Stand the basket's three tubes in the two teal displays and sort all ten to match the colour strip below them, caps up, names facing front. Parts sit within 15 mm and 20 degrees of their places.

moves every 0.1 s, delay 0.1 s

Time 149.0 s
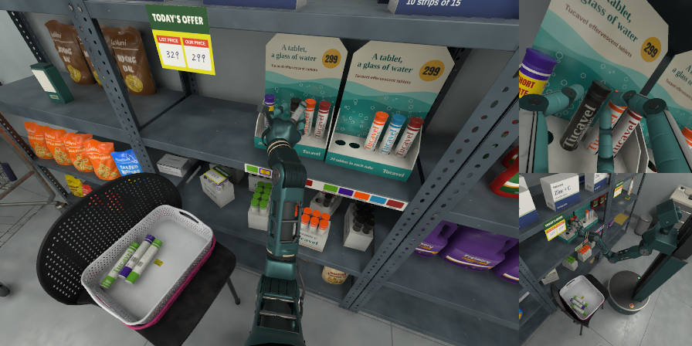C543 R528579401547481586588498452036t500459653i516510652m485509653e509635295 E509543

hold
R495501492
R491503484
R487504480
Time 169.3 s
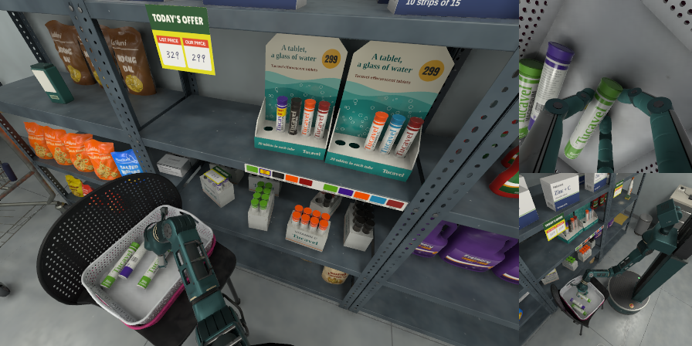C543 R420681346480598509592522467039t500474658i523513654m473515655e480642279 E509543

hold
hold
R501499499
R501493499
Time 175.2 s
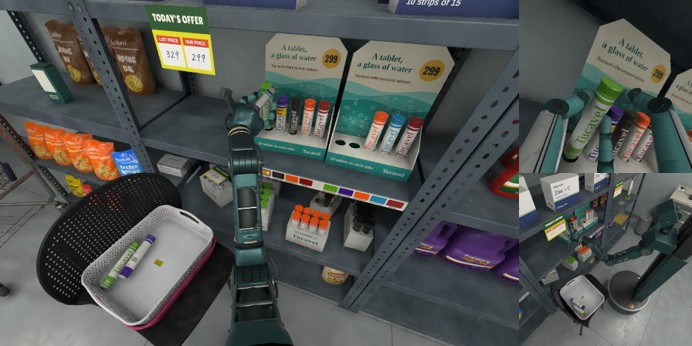C543 R506571405552479583585508449038t500474658i522513653m474515655e496630300 E509543

hold
R501502500
R500503500500499499500
R500504501
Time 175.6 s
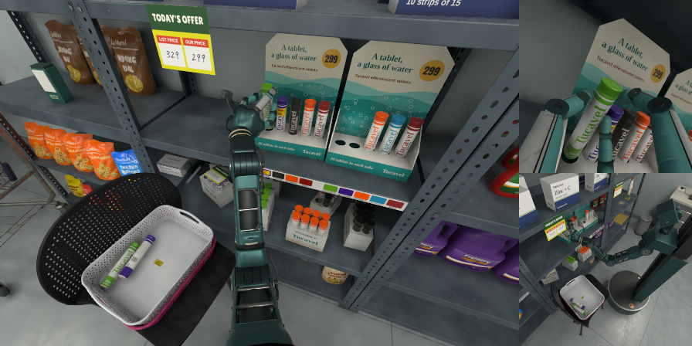C543 R506572405551477583586508449038t500474658i522513653m474515655e496631299 E509543

R500502500500500500500
R500501500
R499501499
R499503498
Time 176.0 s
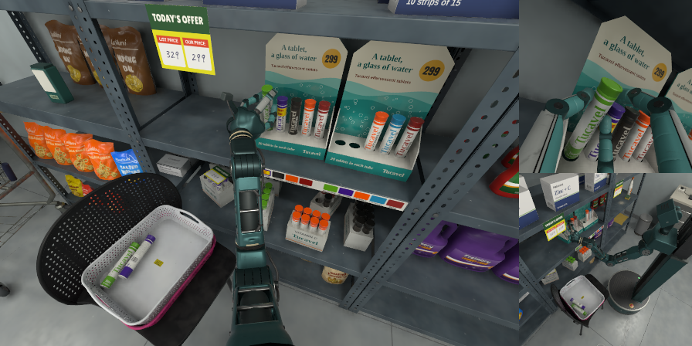C543 R506573405551477583586508449038t500474658i522513653m474515655e496631299 E509543

R500505499
R501506501
R501505501
hold
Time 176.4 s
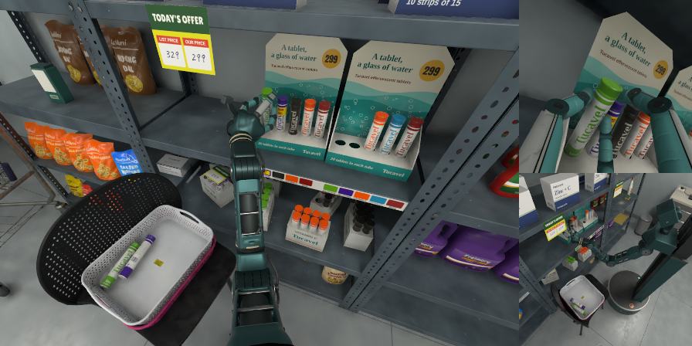C543 R506575405551477583586508449038t500474658i522513653m474515655e496632298 E509543

hold
hold
R501506505497500501500
R503512508495500501500
R503514509494501501500
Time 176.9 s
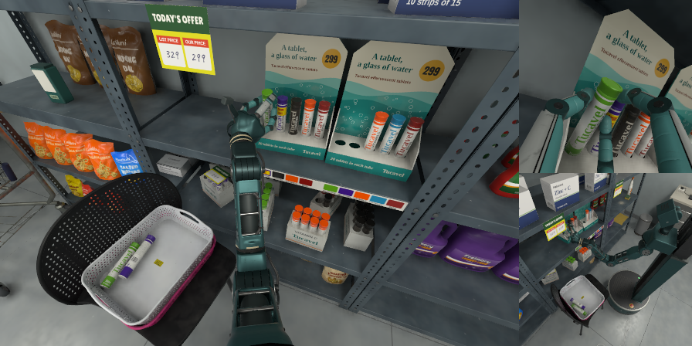C543 R507577406551480583586507449038t500474658i522513653m474515655e497632298 E509543

R502512507494500502500
R501506504496500501500
hold
hold
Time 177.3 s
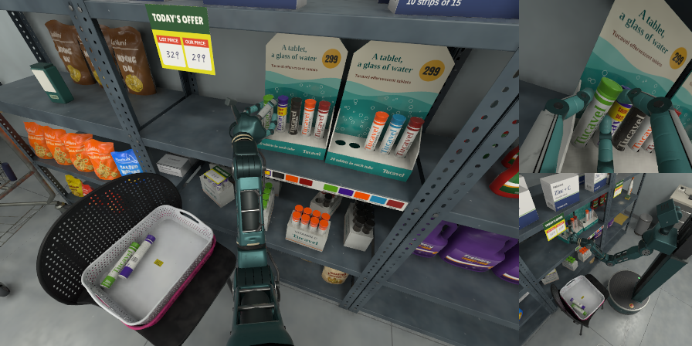C543 R507582409552486584585505448038t500474658i522513653m474515655e497631299 E509543

hold
Rt500497499i502501500m494503498
Rt500493498i504502500
Rt500493498i505503500m494503498
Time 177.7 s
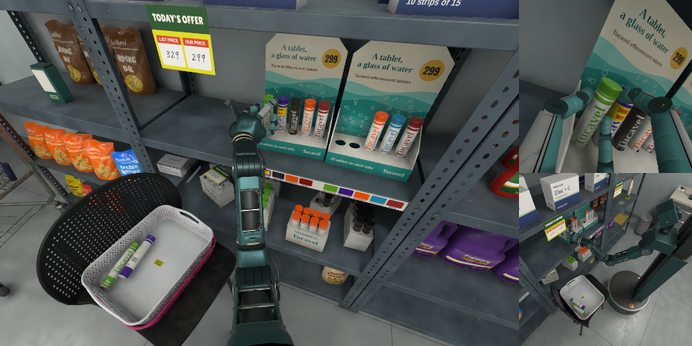C543 R507582409552486584585505448042t500471658i523513653m472516653e497631299 E509543

Rt500493497i503502500m495503498
Rt500486499i499500500m497502498
Rt500490501m500500499
Ri498499500m503498501
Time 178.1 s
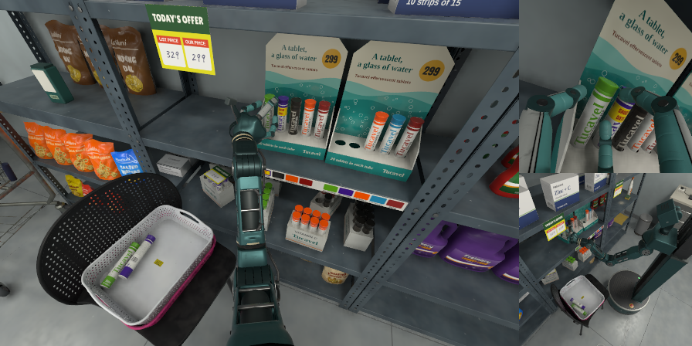C543 R507581409552486584585505448056t500459656i526515653m468519651e497631299 E509543

hold
Rt500502500
Rt500505499m501499501
Rt500507498
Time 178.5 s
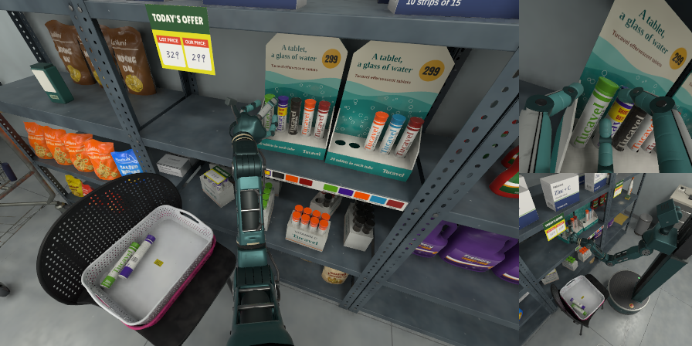C543 R507581409552486584585505448053t500458656i525514653m471517652e497631299 E509543

Rt500507497i500500499
hold
R499501498
R494502490
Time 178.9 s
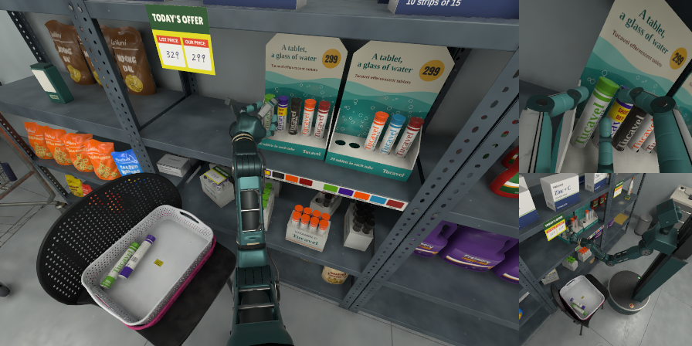C543 R507581408552486584585505448048t500465654i524514652m471517653e497631299 E509543

R488503481t500501499
R484504474499499501500i501500500
R482506470496499503500t500501499
R478508465491497505500t500501500
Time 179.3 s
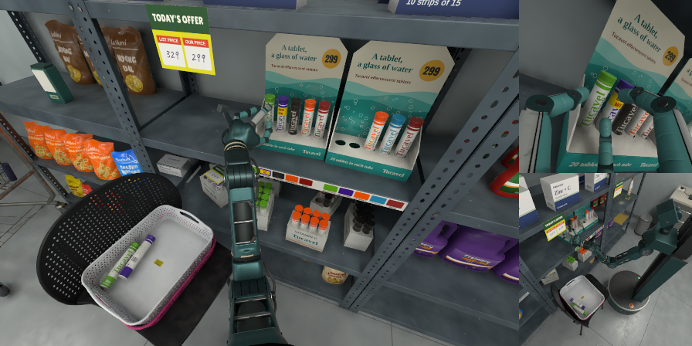C543 R502583400551488585586505449047t500466653i525514652m471517653e495635294 E509543

R474511461487496508500
R471516464485495509500
R470521470485495510500
R468527477484495510500
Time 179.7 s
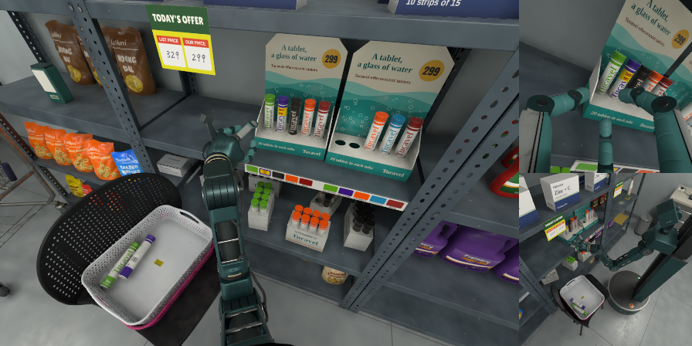C543 R490589384546510589589506454047t500467653i525515652m471517653e490639289 E509543

R466531482484495510500
R466532484485494509500
R466531484485494509500
R466531484484494510500
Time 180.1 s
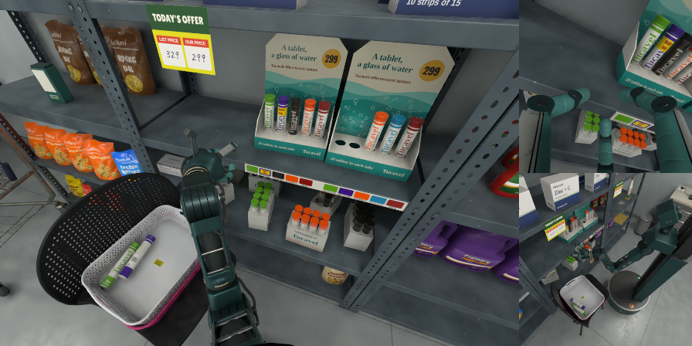C543 R473605375533539586591509460047t500467653i525515652m471517653e484640285 E509543

R465532485484495510500
R465532485484495510500
R466532484484494510500
R466532484485494509500
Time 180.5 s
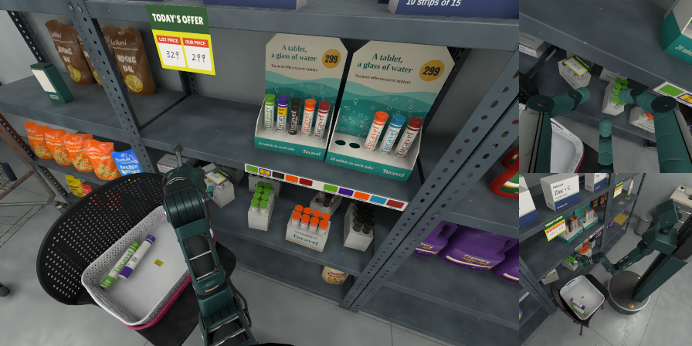C543 R458620368519562576593514465047t500467653i525515652m471517653e481640283 E509543

R466532485485494509500
R466532485484494510500
R466532485484494510500
R466532485485494510500
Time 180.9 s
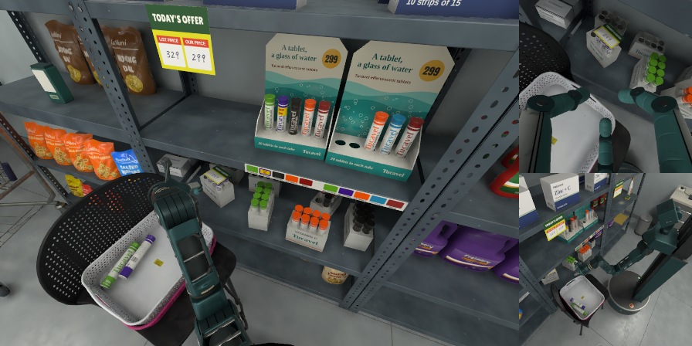C543 R445633362506578563593519469047t500467653i525515652m471517653e479640282 E509543

R466533485485494510500
R466533484484494510500
R466532484484494510500
R466532485485495510500
